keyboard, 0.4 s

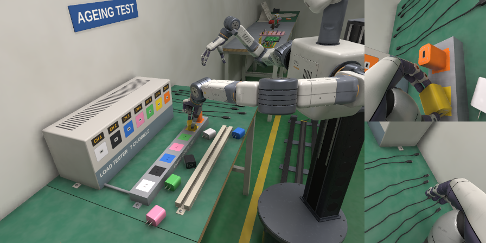R 153 397 1381, 0 100 0, -99 0 -16, 96, tips 15 -12 123, 21 106 124, 4 106 125, -13 107 122, -28 104 102. L 8 534 960, -26 97 -2, 9 0 -100, 41, tips 15 -19 124, 23 -74 125, 6 -75 125, -10 -43 56, -22 -42 51. Base. Camera 608, -3 49 87, 100 7 0

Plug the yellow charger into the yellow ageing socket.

L> f1 w1 z4 thumb -2 21 3 index 1 -13 2 middle 1 -12 3
